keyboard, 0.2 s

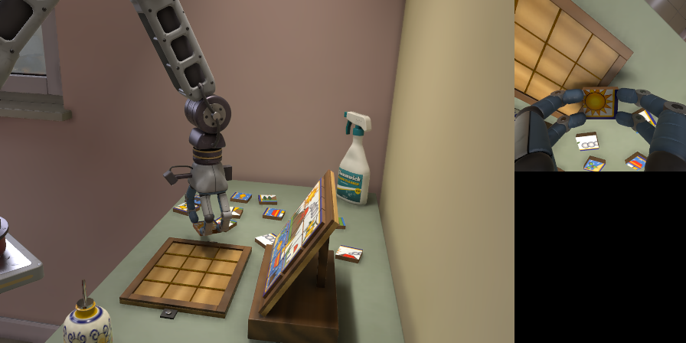R -92 422 899, 0 100 0, -44 0 90, 42, tips 18 -29 131, 18 29 131, -18 29 131, -18 -28 131. Base. Camera 1242, 1 31 95, 100 -4 0

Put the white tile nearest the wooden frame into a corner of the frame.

> d21 f2 s20 e16 x15
